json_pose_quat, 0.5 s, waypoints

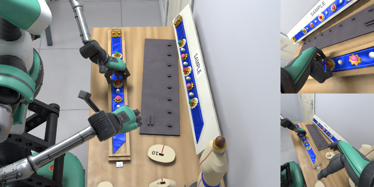R 391 -242 276, -21 37 -91, 80 60 6, 96, tips 15 -12 123, 21 106 124, 4 106 125, -13 107 122, -28 104 102. L 402 200 28, 0 0 -100, -95 -30 0, 8, tips 19 -30 107, 18 -61 109, 6 -45 63, -10 -43 56, -22 -41 51. Base. Camera 394 -1116 1305, 6 70 -71, 100 -6 2
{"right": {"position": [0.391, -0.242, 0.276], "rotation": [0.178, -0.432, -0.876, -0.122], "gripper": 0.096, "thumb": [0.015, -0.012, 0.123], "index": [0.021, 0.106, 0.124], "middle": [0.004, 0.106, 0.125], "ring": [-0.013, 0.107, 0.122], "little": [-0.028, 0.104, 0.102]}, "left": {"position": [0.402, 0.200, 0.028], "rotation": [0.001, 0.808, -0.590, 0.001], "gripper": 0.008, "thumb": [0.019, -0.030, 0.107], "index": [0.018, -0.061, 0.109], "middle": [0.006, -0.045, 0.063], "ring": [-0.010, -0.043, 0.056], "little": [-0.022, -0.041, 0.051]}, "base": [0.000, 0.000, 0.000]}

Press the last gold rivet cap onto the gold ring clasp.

{"left": {"position": [0.403, 0.200, 0.027], "rotation": [0.001, 0.806, -0.591, 0.002], "thumb": [0.019, -0.029, 0.107], "index": [0.018, -0.062, 0.109], "little": [-0.021, -0.041, 0.051]}}
